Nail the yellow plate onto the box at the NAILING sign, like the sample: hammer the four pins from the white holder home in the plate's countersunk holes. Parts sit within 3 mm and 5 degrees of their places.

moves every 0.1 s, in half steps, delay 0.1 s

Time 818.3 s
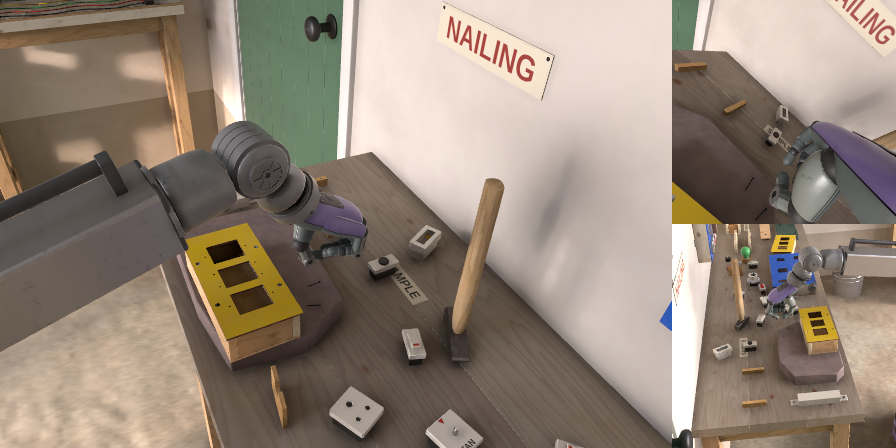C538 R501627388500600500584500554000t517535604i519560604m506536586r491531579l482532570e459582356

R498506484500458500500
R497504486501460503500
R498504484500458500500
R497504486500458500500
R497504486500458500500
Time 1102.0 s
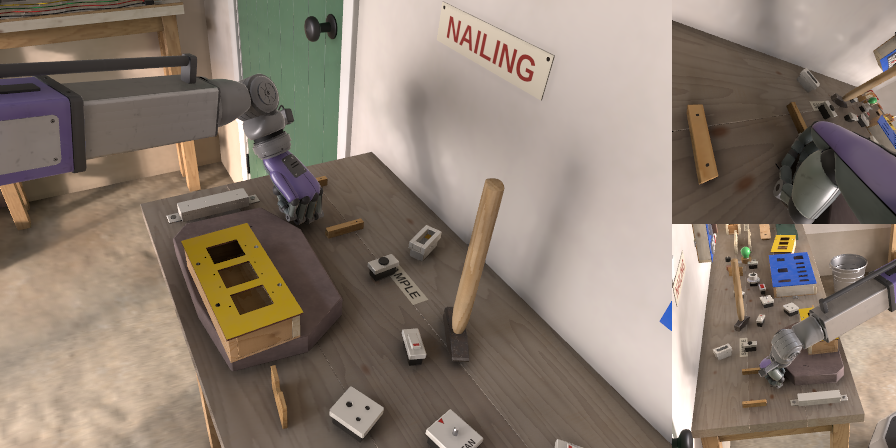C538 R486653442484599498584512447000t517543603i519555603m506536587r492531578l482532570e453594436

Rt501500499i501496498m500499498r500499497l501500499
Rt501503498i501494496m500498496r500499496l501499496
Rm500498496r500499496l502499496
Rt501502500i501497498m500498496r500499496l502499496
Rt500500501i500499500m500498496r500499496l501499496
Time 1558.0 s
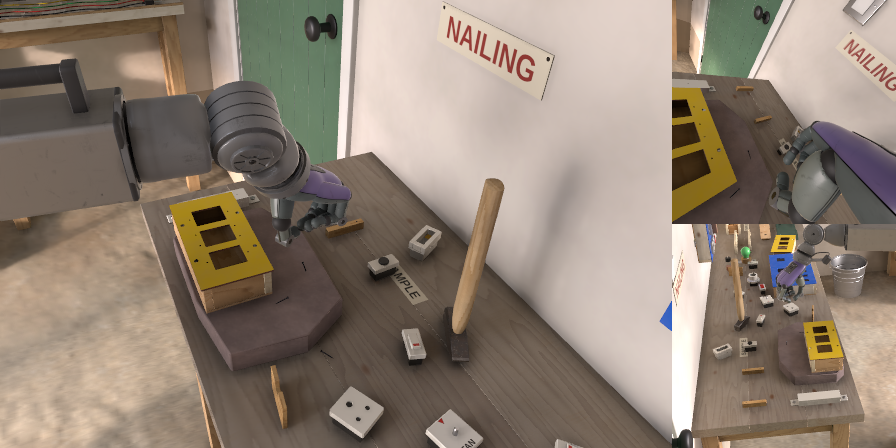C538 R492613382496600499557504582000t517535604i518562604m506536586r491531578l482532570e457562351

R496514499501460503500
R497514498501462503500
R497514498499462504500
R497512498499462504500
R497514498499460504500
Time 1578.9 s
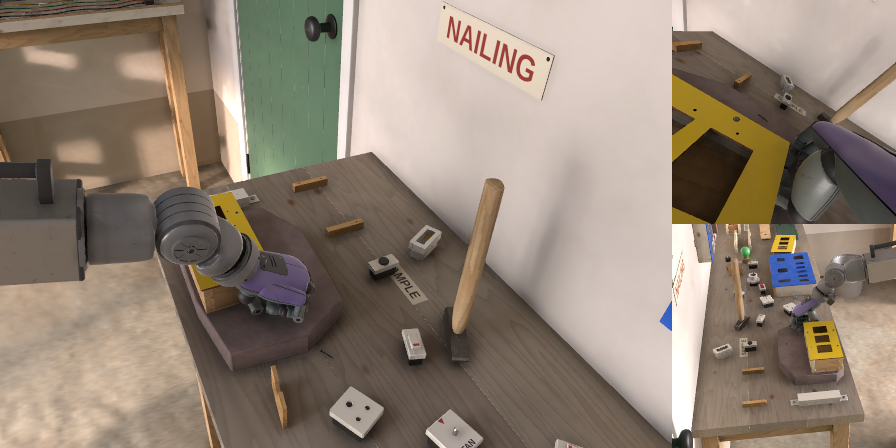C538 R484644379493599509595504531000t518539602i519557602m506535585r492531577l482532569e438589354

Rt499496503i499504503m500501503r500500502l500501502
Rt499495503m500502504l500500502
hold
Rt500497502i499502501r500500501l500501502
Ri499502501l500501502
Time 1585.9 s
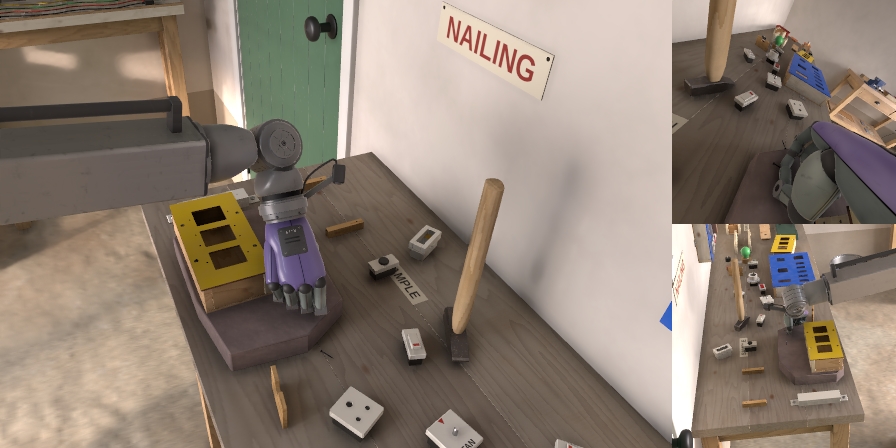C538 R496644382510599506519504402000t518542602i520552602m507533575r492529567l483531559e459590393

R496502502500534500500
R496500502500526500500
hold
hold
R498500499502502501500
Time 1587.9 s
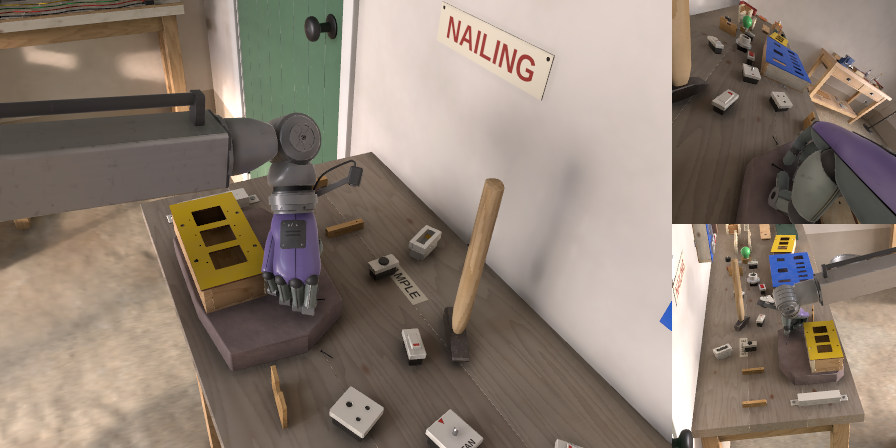C538 R495643383511599504497504400000t518535603i519560604m507536586r491531578l482532569e465589396

Rt500500501i500501500m499500501r500500501l500500502
Rl500501502
Rl500501502
Rl500501502
R499490497
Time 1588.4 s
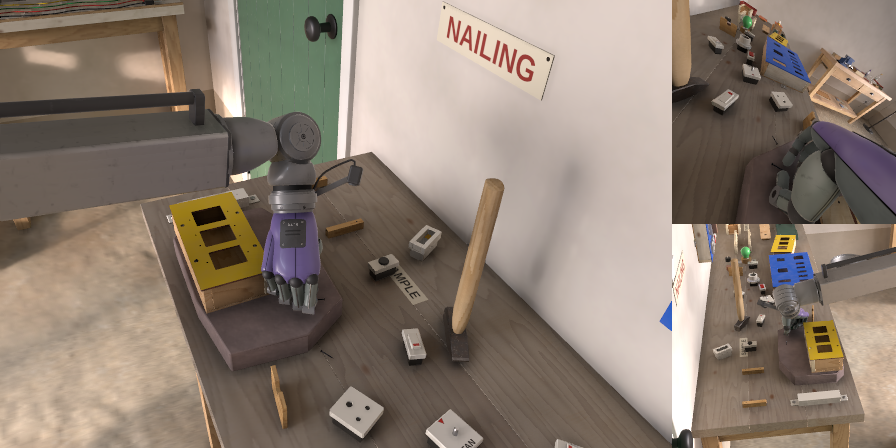C538 R495643383511599504497504400000t518536604i519559604m506536587r492531578l482532569e465589396

R501478496
R500462493500496500500r500500499l500500501
R500452493499492502500
R500454493499482502500
R503466495496470502500
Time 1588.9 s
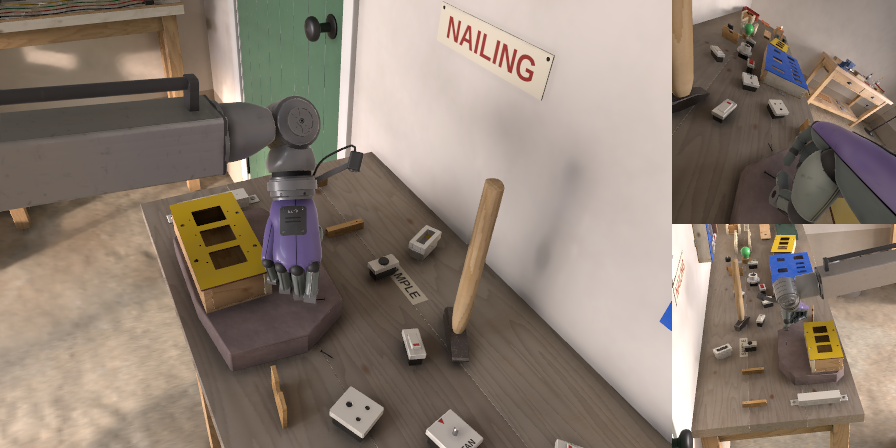C538 R495636382510599504500504400000t518536604i519560604m506536587r491531579l482533571e465584395

R501480496496462502500
R499486497497460505500
R499486497497460505500
R501486496495460504500
R501486496496460502500
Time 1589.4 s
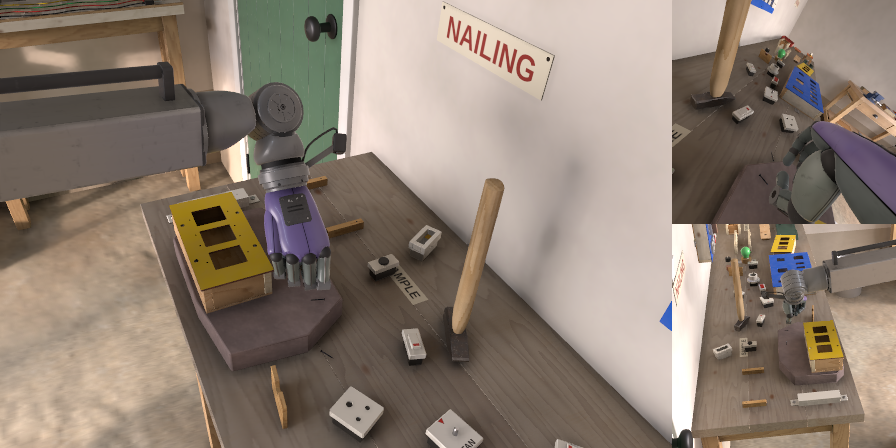C538 R496631382505600503532501405000t518536604i519560604m506536587r492531578l482532571e460579393

R501486496498460503500
R499486497498460503500
R499486497497460505500
R499488497496460502500
R499490497498458503500
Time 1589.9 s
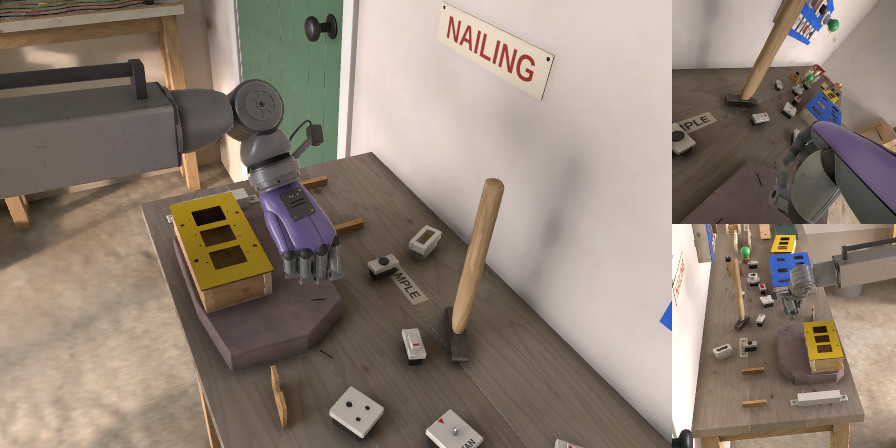C538 R496628381501600501563500422000t518536604i519560604m506536587r492531578l482532571e454576388

R499494497499460502500
R499496497500460500500
R499498497501460498500
R499498497501458498500
R498498499500460500500
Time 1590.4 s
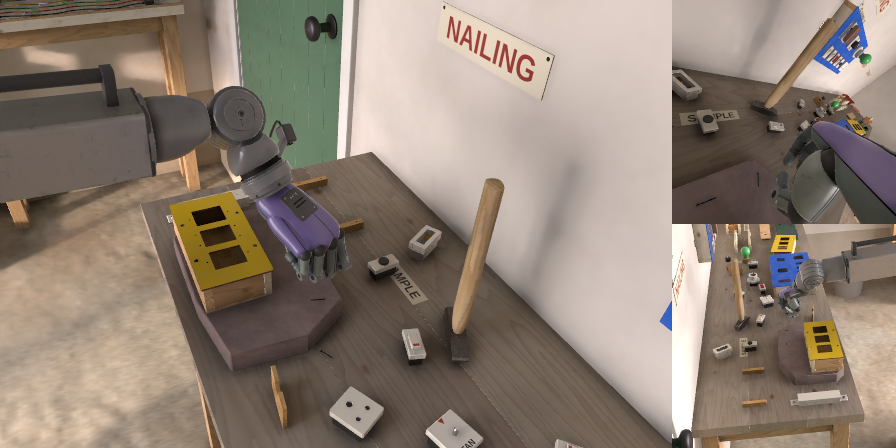C538 R496627381500600500586500449000t518536604i519560604m506536587r492531578l482532571e449575381

R498498499500460500500
R498498499502460501500
R499498497503458499500
R499498497501458498500
R498498496501460498500
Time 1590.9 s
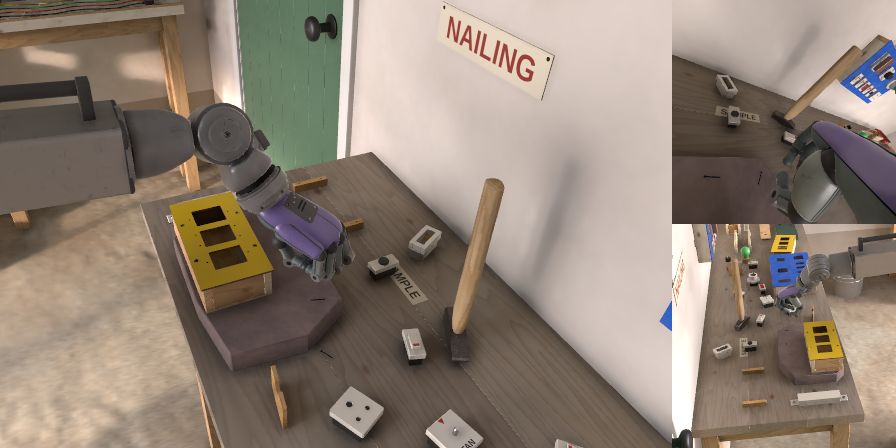C538 R496627381500600500598500482000t518536604i519560604m506536587r492531578l482532571e446575372

R499498497500460500500
R499498497502460501500
R498498499500458500500
R499498497500460500500
R498498499500460500500
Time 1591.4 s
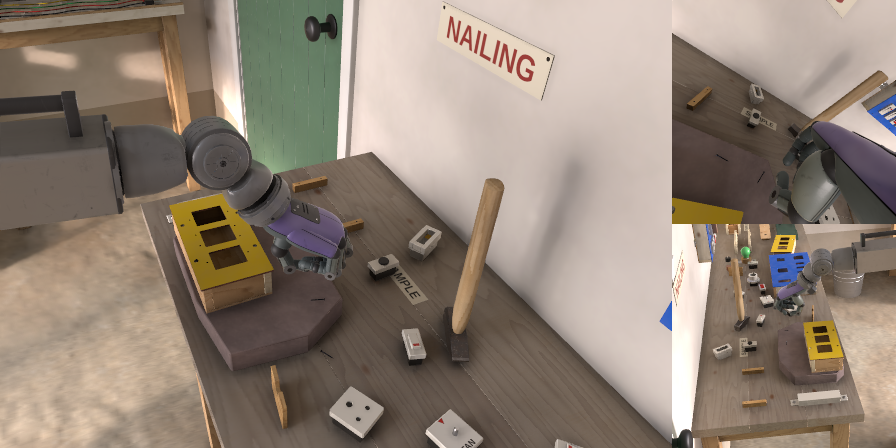C538 R496627381500600499599500517000t518536604i519560604m506536587r492531578l482532571e446575364

R501500498502460501500
R501502498503458499500
R503506499503458499500
R503508499500460500500
R503508502500460500500
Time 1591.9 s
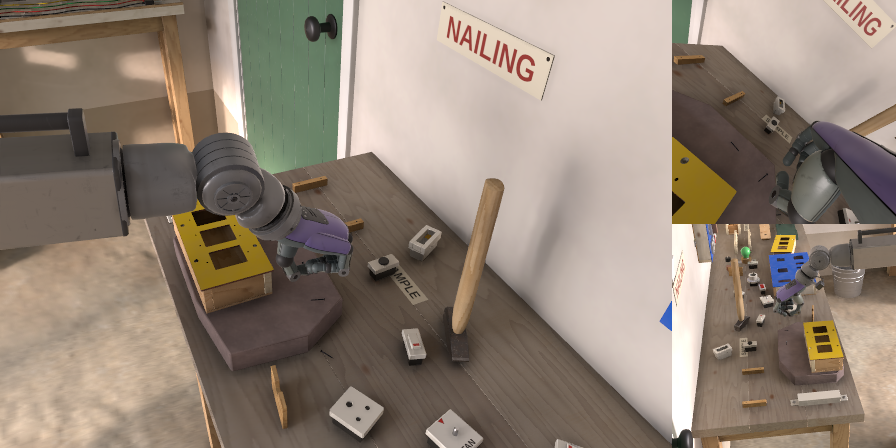C538 R497628381500600500587500550000t518536604i519560604m506536587r492531578l482532571e450576356

R503506499500460500500
R503506499500458500500
R503508502500458500500
R504508501502460501500
R504508501502460501500
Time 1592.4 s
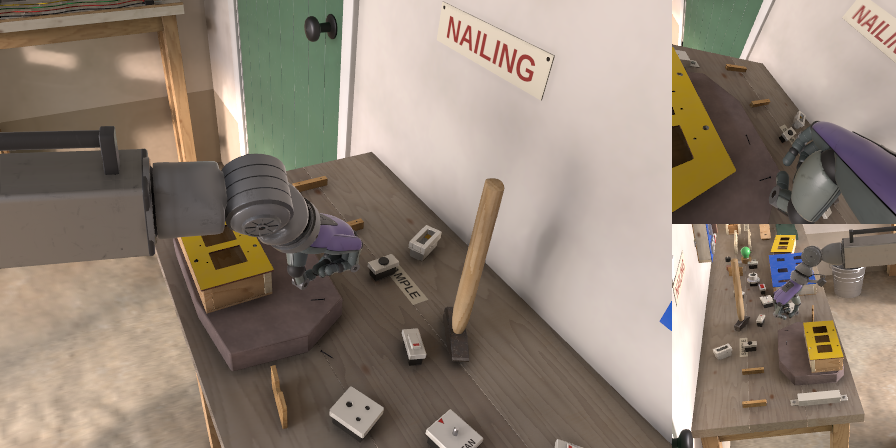C538 R498631382500600500564500577000t518536604i519560604m506536587r492531578l482532571e458578352

R502508501500460500500
R502510501500460500500
R503512499499460502500
R503520499497458501500
R502528501494458501500
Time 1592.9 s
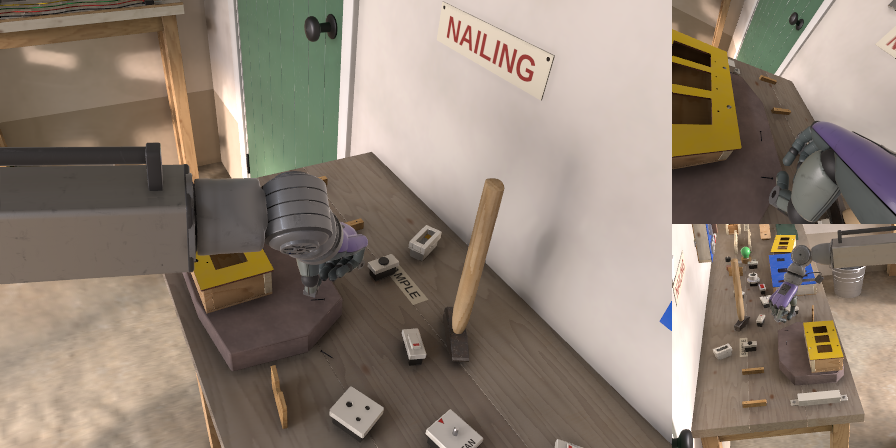C538 R499634382500600499534501594000t518536604i519560604m506536587r492531578l482532571e467580349

R499530502493464503500
R500526500493472503500
R498516499496480502500
R498508499
R498500499500498500500
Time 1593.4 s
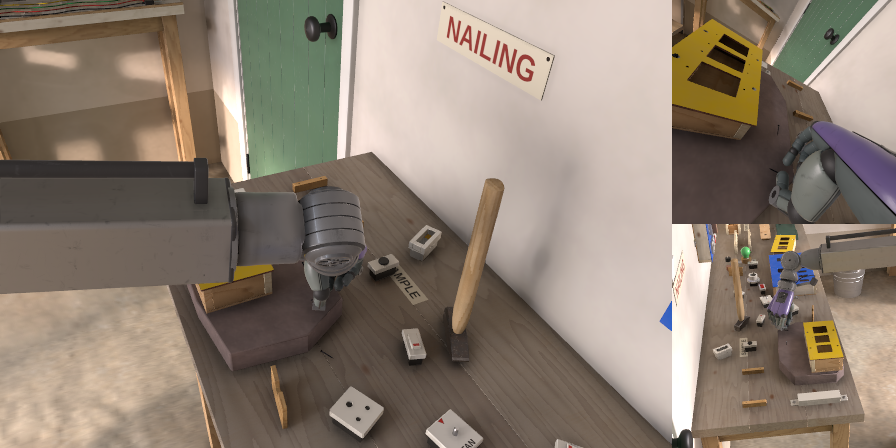C538 R499640382499600495508505600000t518536604i519560604m506536587r492531578l482532571e476585351

hold
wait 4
R500502500500496500500
R501506498500492500500
R503510499500490500500
R503508499500490500500
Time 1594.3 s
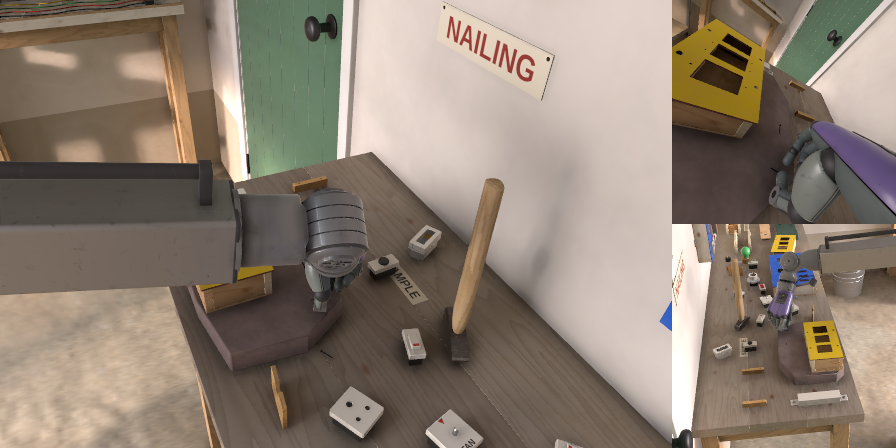C538 R499641383499600495506505600000t518536604i519560604m506536587r492531578l482532571e477586351

R502504501
R500500500
hold
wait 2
R498500499
R498504499
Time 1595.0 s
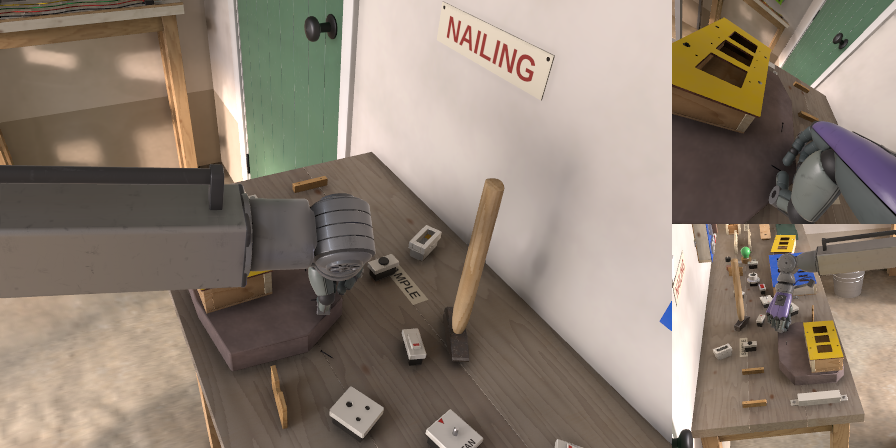C538 R500642383500600494502506600000t518536604i519560604m506536587r492531578l482532571e479587352

R498506499
R498504499
R498504499
R499502497500498500500
Ri499502502
hold
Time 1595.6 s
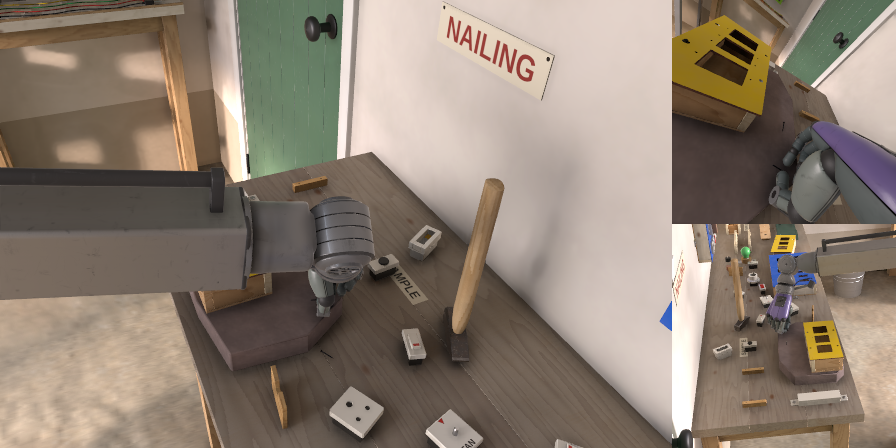C538 R500643383500600495501505600000t518536604i519559603m506536587r492531578l482532571e479588352

hold
Ri499502503
hold
Ri499503503
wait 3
R498502499
Ri499504503
hold
hold
Rt500501500i500501501
Rt500503499i500497499m500500499r500500498l501500499
Rt500507497i501494497m501498496r500499496l501499496
Rt501509495i502492495
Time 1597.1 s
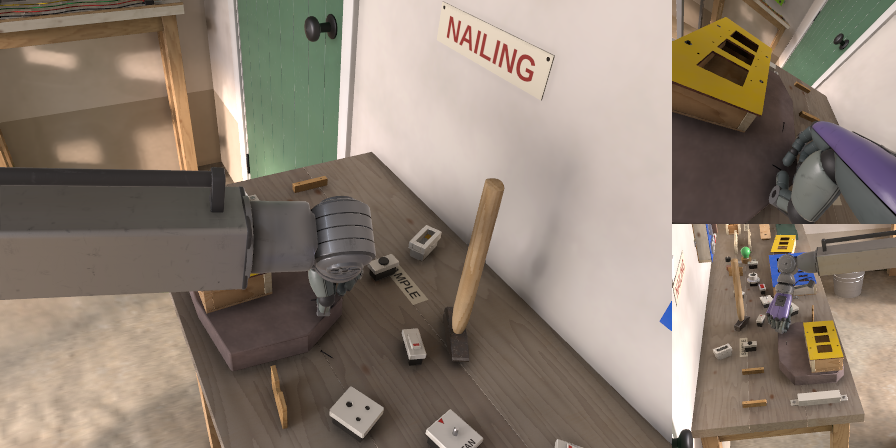C538 R500643383500600495501505600000t518536604i519559604m506536587r492532578l482532570e479588352

Ri501494497m500498496r500499496l502499496
Rt499497501i499504502m500501503r500501502l500501502
R499500497t499496502i498504503m500501503l500500504
Rt500496503i499505503l500500504
R498502499t500498502m500501502l500501502
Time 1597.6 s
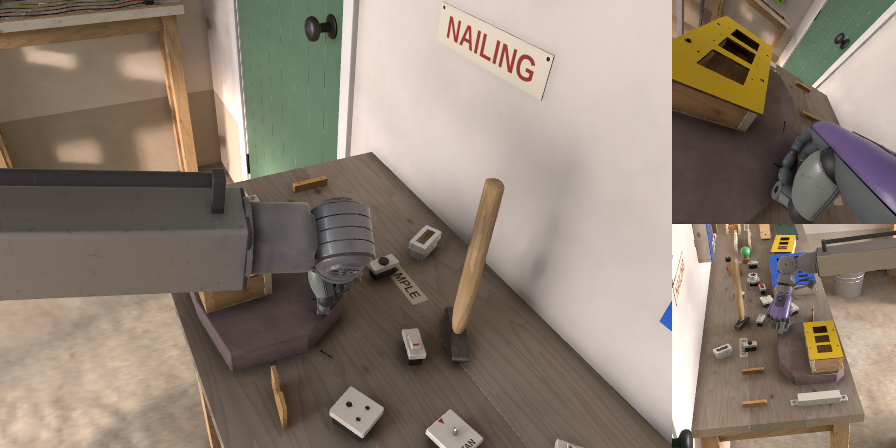C538 R500644383500600495501505600000t517540602i519556602m507535585r492531577l482532568e479589352

Ri499504503l500501501
R500504500
hold
Ri499505503
Ri499505504
hold
Rt500500501i499502502
Rt500504501i500497501
Ri500497500
Ri500497500
R498502499
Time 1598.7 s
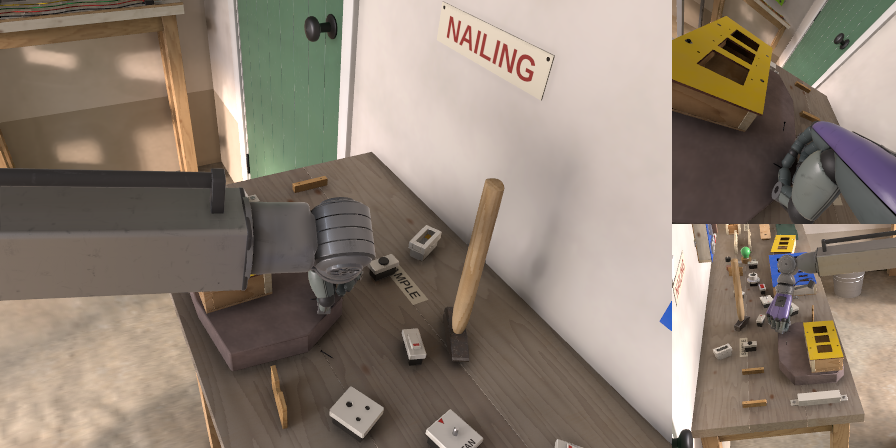C538 R500644383500600495501505600000t517541603i520554603m507536587r492532578l482532570e479589352

hold
R498504499
Rt500502500
hold
Rt500498500
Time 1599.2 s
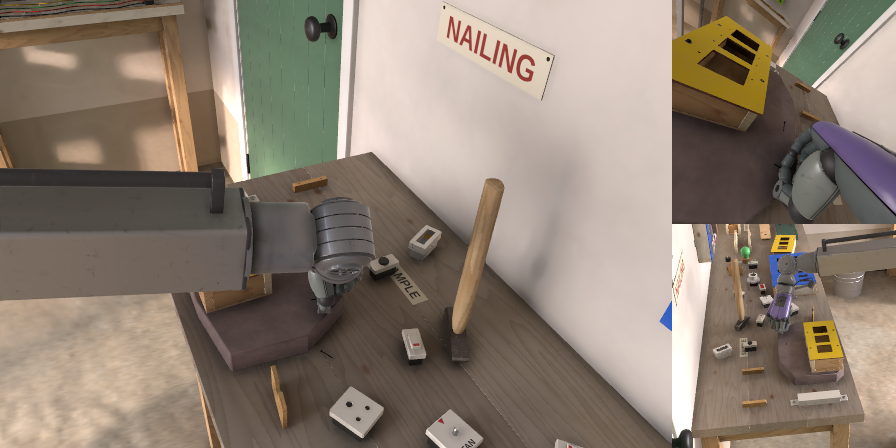C538 R500644383500600495501505600000t517542604i520554603m507536587r492532578l482532570e479588352

R500502500t501501498i501497498m500500498r500499498l500500499
Rt501503497i501495497m500498496r500499496l501499496
R499502497t501505497i501494497m500498496l502499496
Rm500498496r500499496l502500496
R498502499m500498496r500499496l502500496
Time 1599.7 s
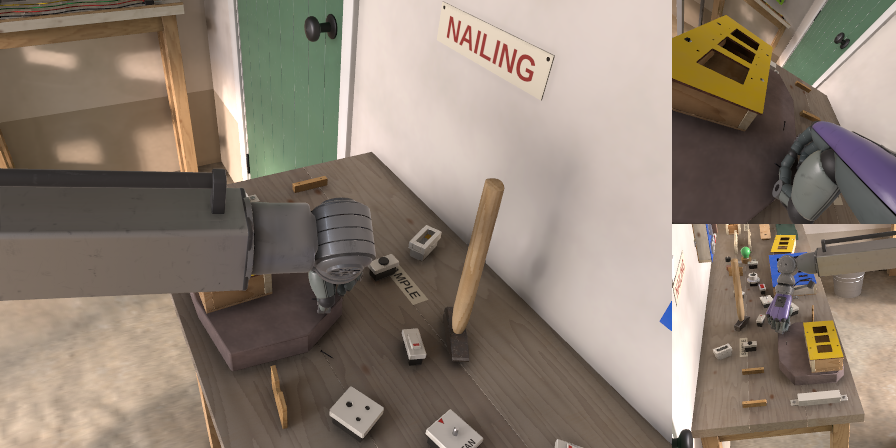C538 R500644383500600495501505600000t518542602i520552601m507534584r492531575l483531567e479589352

Rm500498496r500499496l501499496
Rm500499496r500499496l501499496
Rt500503500i500498499m500499496r500499496l500500497
Rm500500497r500499496
R499504497l500500501
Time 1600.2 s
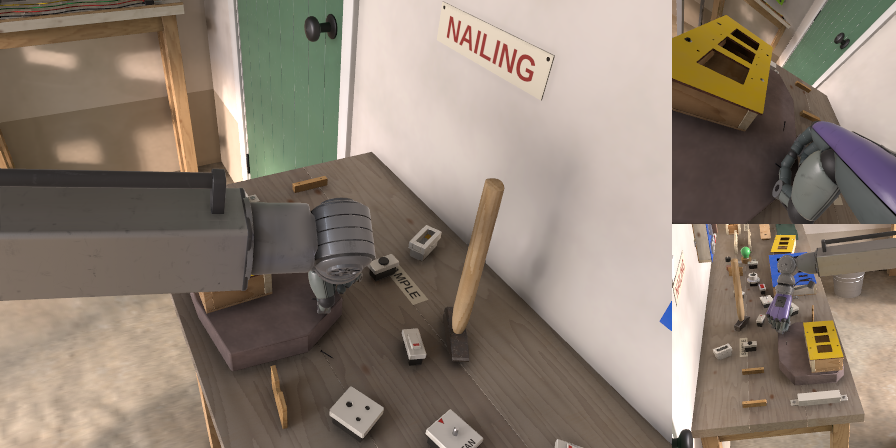C538 R500644383500600495501505600000t518542602i520552602m507532578r492530570l484531561e479589352

Rm500501499r500500498l500500502
Rm500501500
R498502499r500500499
hold
Rt501502499
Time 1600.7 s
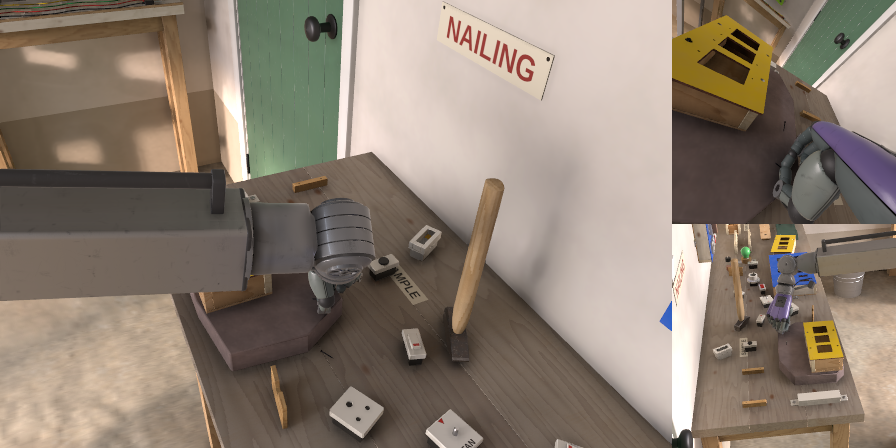C538 R500644383500600495501505600000t517542602i520552602m507533576r492529569l483531561e479589352

Rl500500502
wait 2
R498498499
R499498497501502498500
hold
Rt501503499i501496498l501500500
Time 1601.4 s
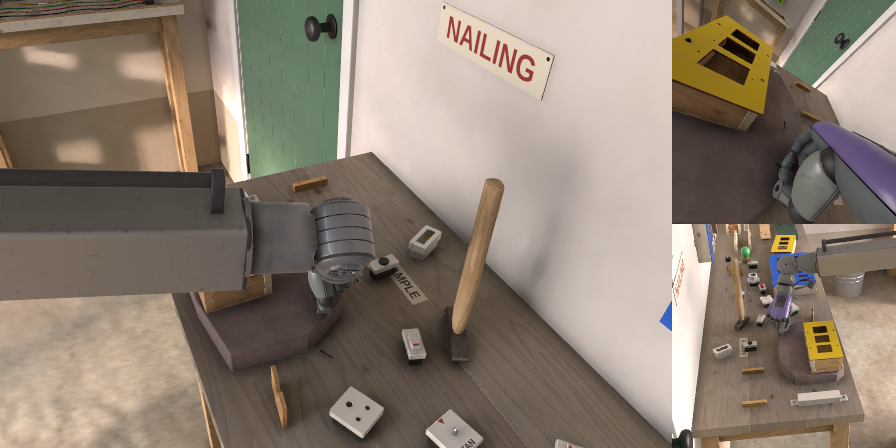C538 R500644383500600495501505600000t517542602i520552602m507533576r492529569l483531562e479589352

Rt501504498m500500498r499500497l501500499
Rt501505498i501495497m500500497l501500498
Rt501504498i501496497m500499497r500500497
Rt500503499i500498498m500500499l501501500
Ri500498499m500500501r500501500l501501502
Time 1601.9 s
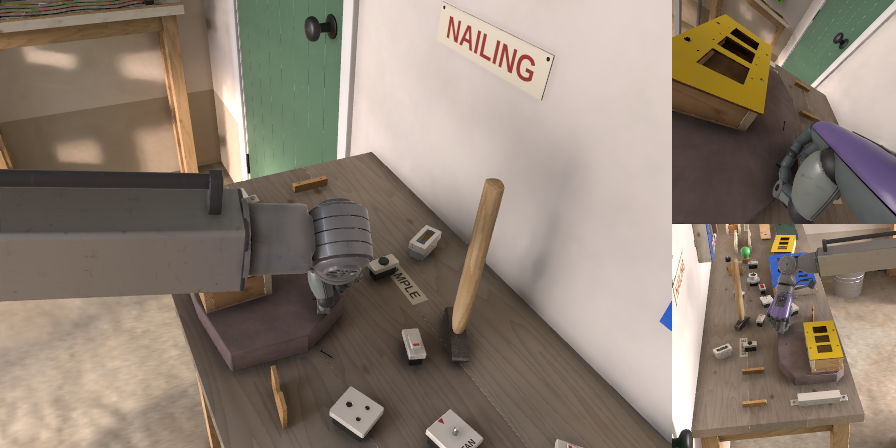C538 R500644383500600495502505600000t518542603i520551602m507533574r492529567l483530560e479589351

Rm500500502
Rm500500503r499500501
R498498499l501500502
R498494499
R500490500
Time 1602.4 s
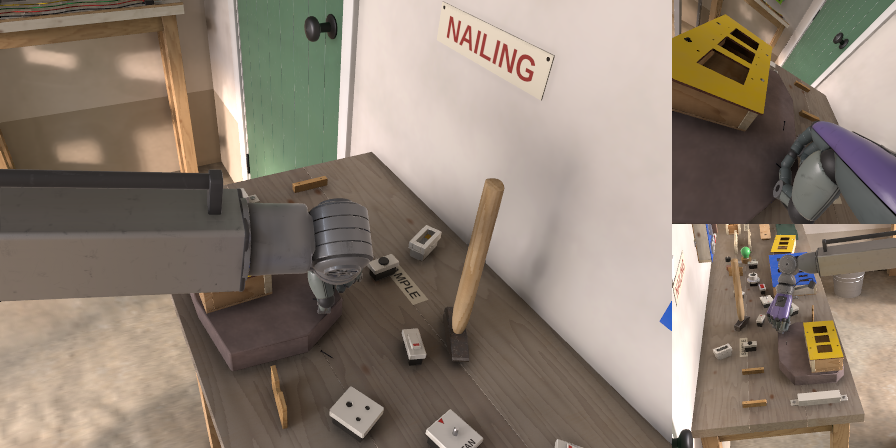C538 R500644383500600495502505600000t517542603i520552602m507533576r492530569l483531561e479589351

R500488500i501496498r500500499
R498490499t501504498m500500499r500500498l501500500
Rt501505497i501495497m500500497r500500497l501500499
R498496499t501506497m500500496r500500496l501500498
Rm500500496r500500496l501500497
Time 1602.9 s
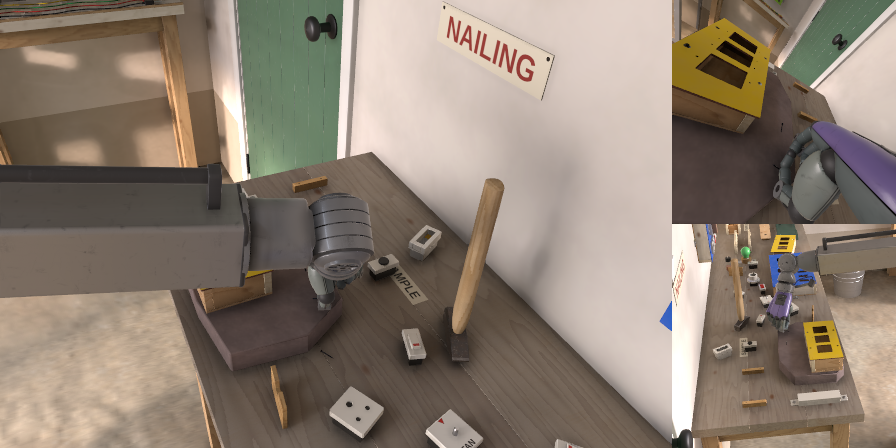C538 R500642383500600495502505600000t517542603i521552602m507533575r492529568l483531561e478587351

Rm500500497r500500496
Rt501501499i499499499m500500497r500500496l500500498
Rm500500501r500500499l501500502
Ri500500499m500500504r499500502l501500504
Rt501501499m500500506r499500504l501500505
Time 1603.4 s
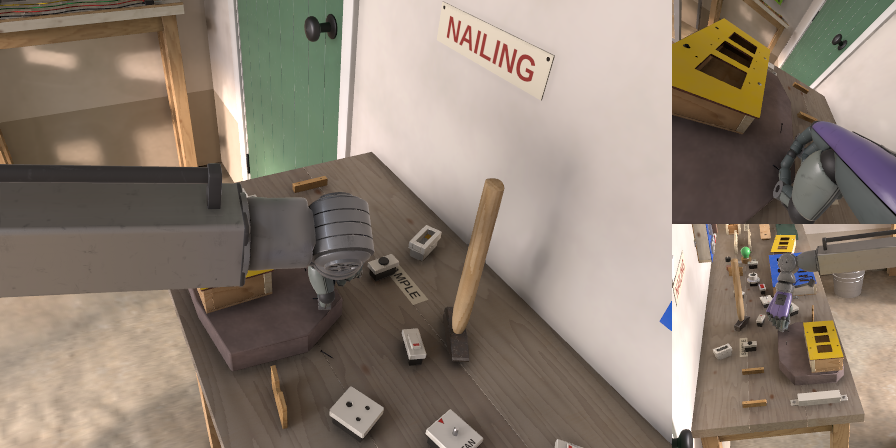C538 R500642383500600495502505600000t517541603i520552602m507533571r492529564l483531557e479587352

Rl501501504
Rm500501503r500500502l501501503
Rl500500502
R498494496t500499500i499501500m500501503r500501502l500500502
R497488493t500496501i499505502m499502507r500501503l500500502
R498486492t500494502i499508502m499502508r500500505l500500506
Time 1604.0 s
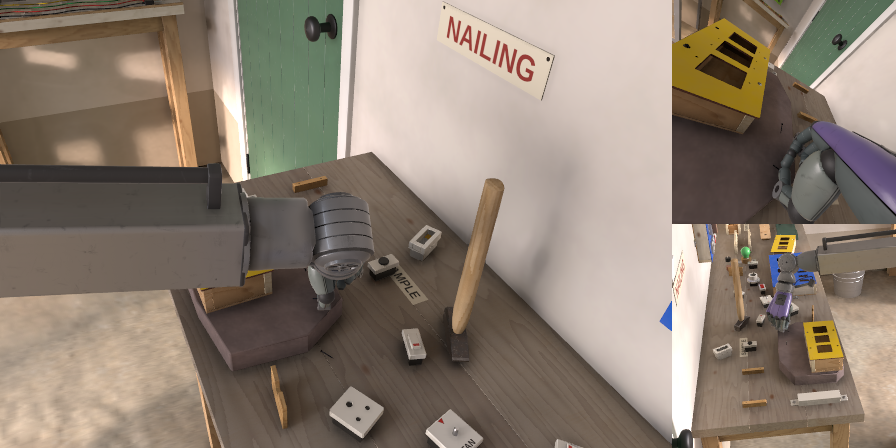C538 R500642383500600495502505600000t517541603i520553602m507534578r492529570l482531562e478587351

R500486493t500495501i499507502m499502507r500500505
Ri499504501m500501503r499501504
Rm500501502l500501502
Rr499501502l500501502
hold
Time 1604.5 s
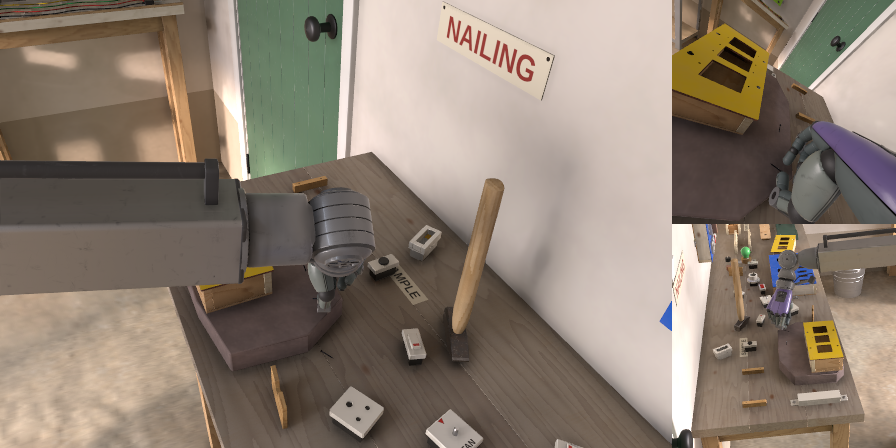C538 R500640382500600495502505600000t517535604i519561604m506536587r491531578l482531569e478585350

Rl500501502
Rt500501500
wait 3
R499502502502500501500
R499508504
R501512506504498501500
R501512506
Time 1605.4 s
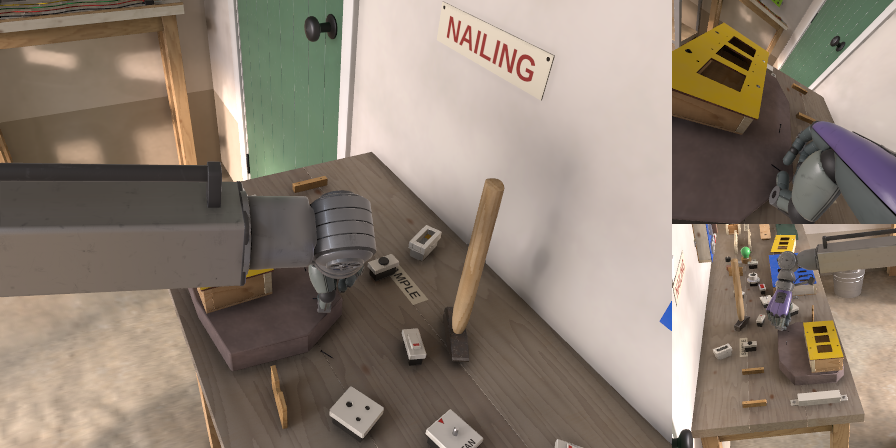C538 R500641382500600496502504600000t517536604i519561604m506536587r491531579l482532570e479586351

hold
hold
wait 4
R501498498
hold
hold
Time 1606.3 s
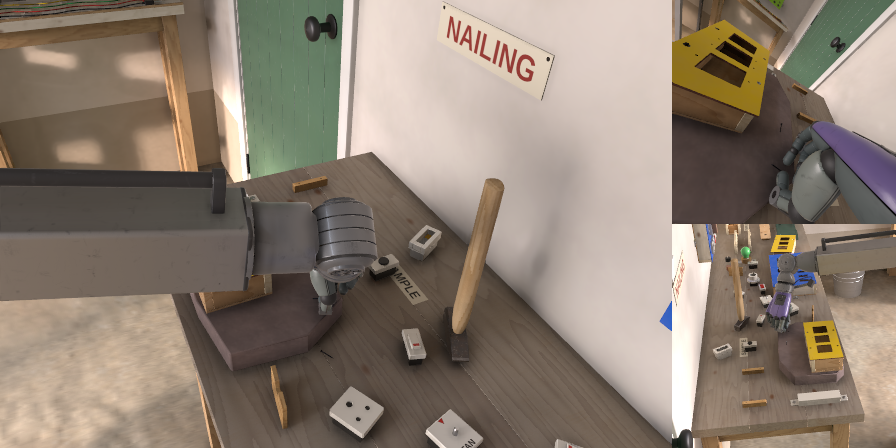C538 R500642383500600497501503600000t517536604i519561604m506536587r491531579l482532570e480588351

hold
hold
R497498498
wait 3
R498500499
R498504499
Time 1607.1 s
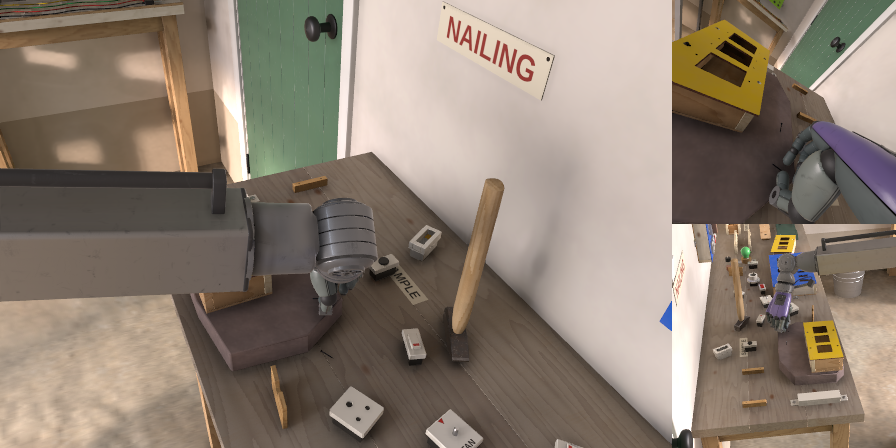C538 R500642383500600497501503600000t517536604i519561604m506536587r491531579l482532570e479588351

R498506499
R498504499
R498502499
R498502499
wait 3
Ri499500502
R498504499
hold
R499502497i499501502
hold
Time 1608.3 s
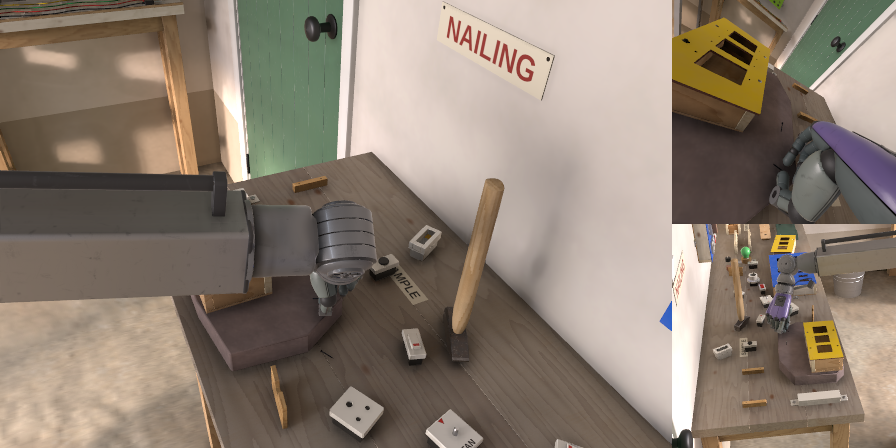C538 R500643383500600497501503600000t517536604i519559604m506536587r491531579l482532570e480589351

R499504497i499502502
R499504497
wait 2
Rt500501499i500500501
Rt501504498i501498499m500499498r500500498l501500499
Rt501507497i501495497m500498496r501499496l501500497
R499502497t501508496i501493496m500498496l502499496
Ri501494497m500498496r500499496l502499496
R498500499t499496502i499503502m500501503r500501502l500501502
